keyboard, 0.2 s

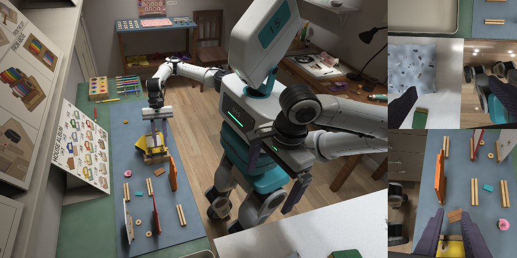R -126 746 754, 9 87 -48, -98 0 -20, 31. L 204 509 368, 0 100 0, -45 0 89, 128. Base. Camera 912, 2 65 76, 100 -3 0

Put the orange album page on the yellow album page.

R> d15 r6 s9 k8 q2 l1
